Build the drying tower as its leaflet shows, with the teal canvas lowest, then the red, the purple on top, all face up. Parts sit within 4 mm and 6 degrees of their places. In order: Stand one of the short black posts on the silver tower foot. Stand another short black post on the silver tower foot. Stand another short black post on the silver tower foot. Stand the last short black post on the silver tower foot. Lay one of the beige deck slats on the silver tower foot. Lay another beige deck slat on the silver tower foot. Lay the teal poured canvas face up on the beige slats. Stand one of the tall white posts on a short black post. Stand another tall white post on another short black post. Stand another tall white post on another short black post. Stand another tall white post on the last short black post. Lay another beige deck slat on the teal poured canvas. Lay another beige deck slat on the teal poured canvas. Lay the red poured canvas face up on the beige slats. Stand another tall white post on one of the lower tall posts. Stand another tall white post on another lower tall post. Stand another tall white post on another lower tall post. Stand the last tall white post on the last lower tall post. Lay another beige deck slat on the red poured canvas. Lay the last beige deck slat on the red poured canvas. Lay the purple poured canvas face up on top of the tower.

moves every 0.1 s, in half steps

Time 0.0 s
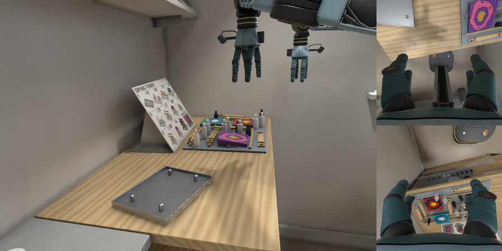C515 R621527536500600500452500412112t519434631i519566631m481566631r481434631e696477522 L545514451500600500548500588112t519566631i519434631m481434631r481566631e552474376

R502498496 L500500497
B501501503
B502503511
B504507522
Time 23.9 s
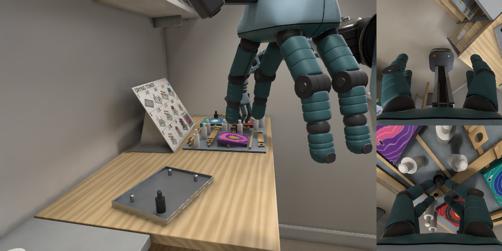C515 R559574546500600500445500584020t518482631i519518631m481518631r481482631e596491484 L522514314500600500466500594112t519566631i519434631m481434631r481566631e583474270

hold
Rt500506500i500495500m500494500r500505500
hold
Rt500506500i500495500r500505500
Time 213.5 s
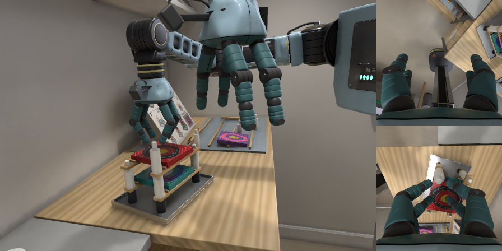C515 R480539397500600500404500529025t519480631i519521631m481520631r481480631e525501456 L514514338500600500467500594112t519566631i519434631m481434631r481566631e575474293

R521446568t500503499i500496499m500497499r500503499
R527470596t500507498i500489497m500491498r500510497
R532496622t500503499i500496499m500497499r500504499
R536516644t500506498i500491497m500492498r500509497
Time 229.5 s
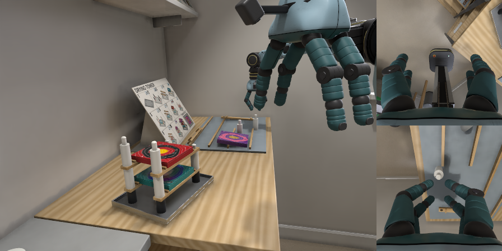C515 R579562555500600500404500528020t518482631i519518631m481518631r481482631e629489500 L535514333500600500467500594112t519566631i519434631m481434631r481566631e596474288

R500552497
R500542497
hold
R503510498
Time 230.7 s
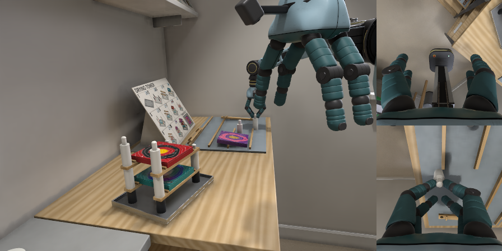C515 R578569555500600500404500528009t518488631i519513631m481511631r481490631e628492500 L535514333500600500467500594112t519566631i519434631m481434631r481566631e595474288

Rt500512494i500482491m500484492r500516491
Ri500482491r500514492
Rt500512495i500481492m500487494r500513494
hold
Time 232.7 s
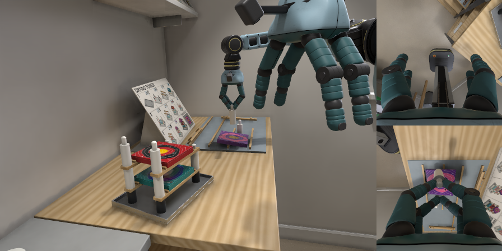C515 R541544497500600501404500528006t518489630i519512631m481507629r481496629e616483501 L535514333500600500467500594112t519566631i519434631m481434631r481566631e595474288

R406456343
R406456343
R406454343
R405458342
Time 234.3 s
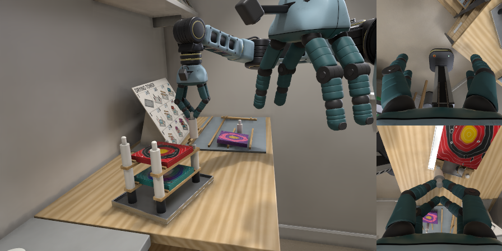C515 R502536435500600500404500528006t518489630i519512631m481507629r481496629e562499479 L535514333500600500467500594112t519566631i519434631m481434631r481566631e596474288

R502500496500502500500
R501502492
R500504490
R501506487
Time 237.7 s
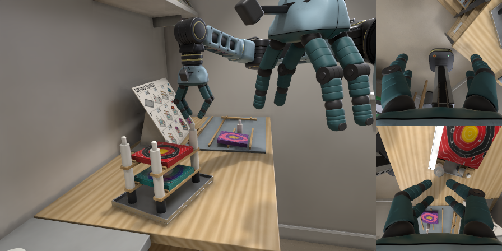C515 R504535436500600500404500529025t518479631i519520631m481520631r481480631e563499480 L535514332500600500467500594112t519566631i519434631m481434631r481566631e596474288

R556484600t500503500i500498499m500498500r500502500
R568508621t500504499i500492498m500493498r500507498
R577520636t500499500i500501500m500501500r500499500
R584528646t500500501i500501501m500501501r500498501
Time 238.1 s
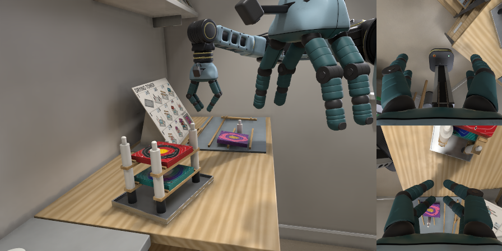C515 R513536454499600500404499529018t518482630i519516630m481516630r481484630e576496491 L535514333500600500467500594112t519566631i519434631m481434631r481566631e596474288

R588530651t500499501
R590532654
R588532656e628454532
R590534657e620464520
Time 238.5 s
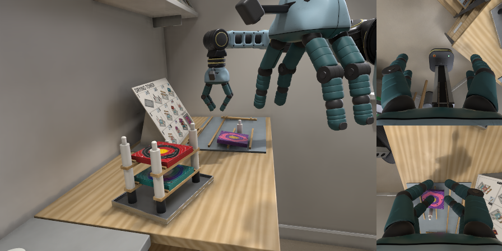C515 R526541478499600499404500529020t518482631i519518631m481518631r481482631e597488500 L535514333500600500467500594112t519566631i519434631m481434631r481566631e596474288

R588536656
R588538656
R590540654
R588540656
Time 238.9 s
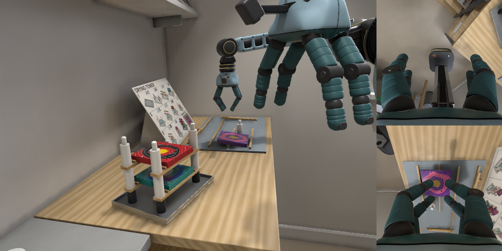C515 R539547501500600499404500529020t518482631i519518631m481518631r481482631e614484501 L535514333500600500467500594112t519566631i519434631m481434631r481566631e596474288

R587542654
R587544650
R581546641
R569540618
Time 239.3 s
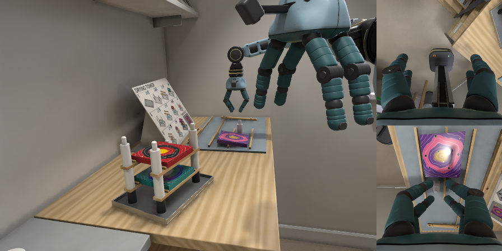C515 R551554524500600499404500529020t518482631i519518631m481518631r481482631e622482500 L535514333500600500467500594112t519566631i519434631m481434631r481566631e596474288

R555534591
R535520556
hold
hold
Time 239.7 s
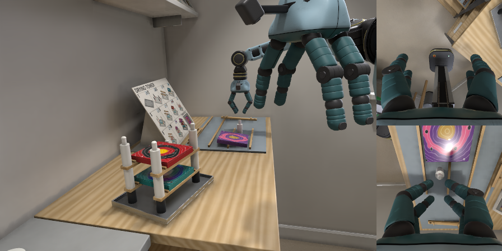C515 R556558533500600499404500529020t518482631i519518631m481518631r481482631e623483500 L535514333500600500467500594112t519566631i519434631m481434631r481566631e596474288

R504500502
hold
hold
R500514500
R500530503
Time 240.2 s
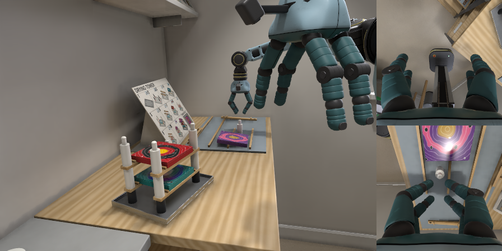C515 R556559534500600500404500529020t518482631i519518631m481518631r481482631e623483500 L535514333500600500467500594112t519566631i519434631m481434631r481566631e596474288

R500546503
R501554502
R502550499
R502540499e490516503
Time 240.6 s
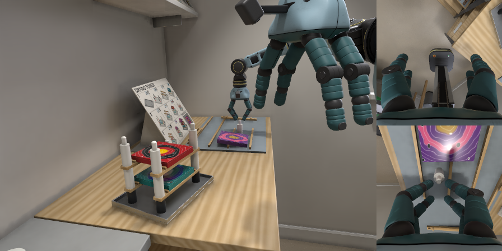C515 R556567534500600499404500529020t518482631i519518631m481518631r481482631e620485501 L535514333500600500467500594112t519566631i519434631m481434631r481566631e596474288

Re494514502
hold
R503502498
R503500498t500505500i500495500m500494500r500505500
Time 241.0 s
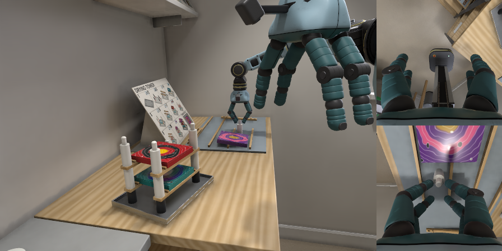C515 R556569534500600500404500529020t518482631i519518631m481518631r481482631e620487501 L535514333500600500467500594112t519566631i519434631m481434631r481566631e596474288

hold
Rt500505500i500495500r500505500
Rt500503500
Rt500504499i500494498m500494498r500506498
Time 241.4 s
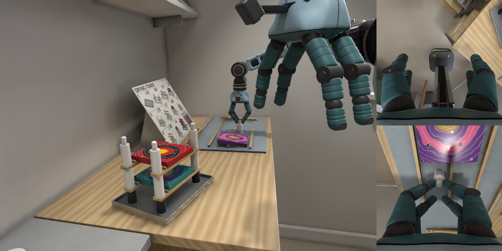C515 R556569534500600500404500529010t518487631i519513631m481512631r481487631e620487501 L535514333500600500467500594112t519566631i519434631m481434631r481566631e596474288

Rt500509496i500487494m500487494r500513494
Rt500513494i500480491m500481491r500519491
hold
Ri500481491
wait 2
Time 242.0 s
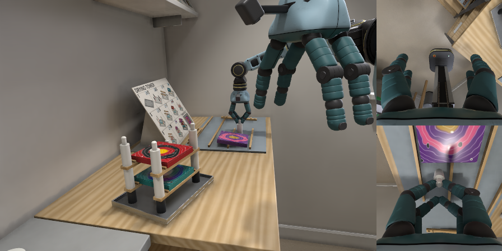C515 R556569534500600500404500529006t518489630i519511631m481505628r481494628e620487501 L535514333500600500467500594112t519566631i519434631m481434631r481566631e596474288

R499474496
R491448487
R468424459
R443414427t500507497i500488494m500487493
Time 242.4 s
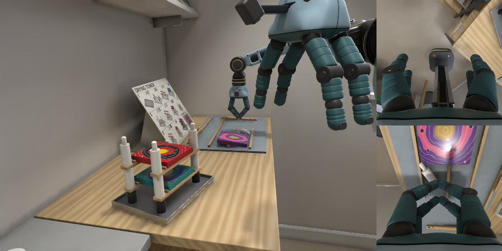C515 R553562531500600500404500529000t518494628i519505628m481505628r481494628e621485501 L535514333500600500467500594112t519566631i519434631m481434631r481566631e596474288

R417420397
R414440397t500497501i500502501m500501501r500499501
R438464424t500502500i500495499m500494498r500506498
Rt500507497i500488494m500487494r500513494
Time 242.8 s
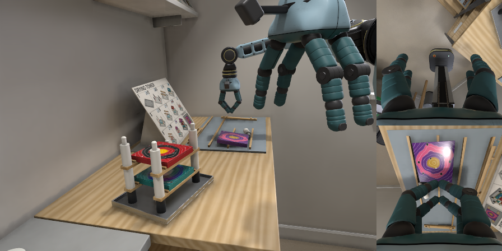C515 R542553518500600500404500529000t518492629i519505629m481506629r481493629e616484501 L535514332500600500467500594112t519566631i519434631m481434631r481566631e596474288

Rt500509496i500486493m500485493r500514493
R501496494500500500500t500497502i500505502m500505502r500496502
Rt500496502i500506503m500506502
Rr500496502
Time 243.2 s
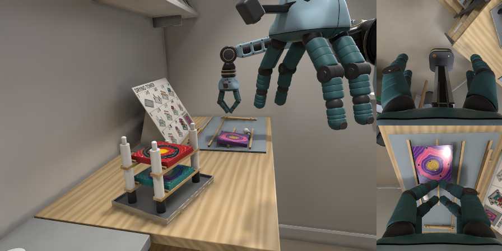C515 R541553517500600500404500529002t518490631i519508630m481509630r481491630e615484501 L535514333500600500467500594112t519566631i519434631m481434631r481566631e596474288

hold
R503492500
R507476503t500501500m500500501
R515466514500498500500
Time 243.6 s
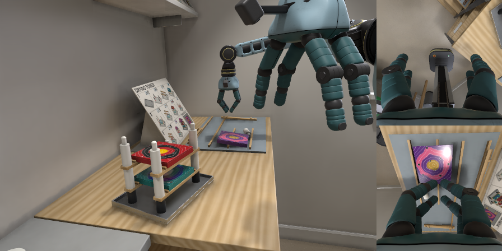C515 R541551517500600500404500529004t518490631i519510631m481511631r481490631e615484501 L535514333500600500467500594112t519566631i519434631m481434631r481566631e596474288

R535478539500488500500m500499500
R555504564500478500500t500491500i500509500m500508500r500492500
R572540584500468500500t500485500i500515500m500515500r500485500
R578566592500464500500m500514500
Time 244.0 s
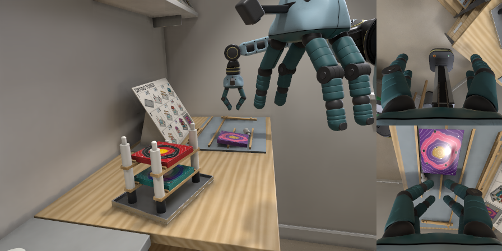C515 R549553526500600500402500518023t518480631i519519632m481519632r481481631e619483501 L535514333500600500467500594112t519566631i519434631m481434631r481566631e596474288

R576580590500464500500
R571580582501470502500
R559566566501480502500
R546546551
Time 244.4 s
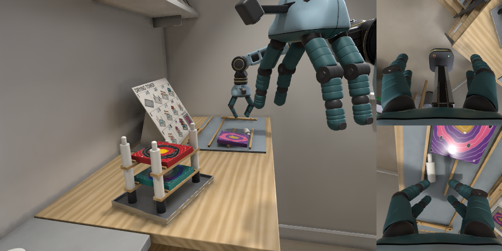C515 R558564539500600499400500503033t518475631i519525631m481525632r481475631e621486501 L535514333500600500467500594112t519566631i519434631m481434631r481566631e596474288

R529526531
hold
R508504504
R504500499502500499500
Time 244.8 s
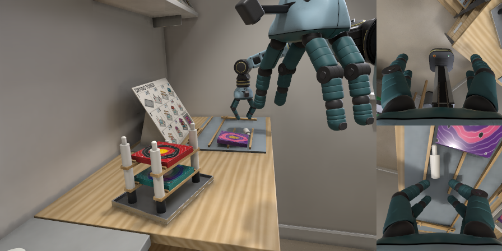C515 R561567541500600500400500502034t518475631i519525631m481525631r481475631e621487501 L535514333500600500467500594112t519566631i519434631m481434631r481566631e596474288

hold
hold
R503518500
R503540500
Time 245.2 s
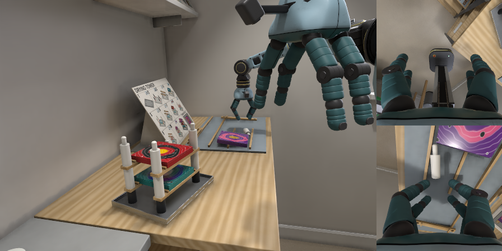C515 R561568541500600500400500502034t518475631i519525631m481525631r481475631e621487501 L535514333500600500467500594112t519566631i519434631m481434631r481566631e596474288

R503564500
R502576499
R503570500
R503554498
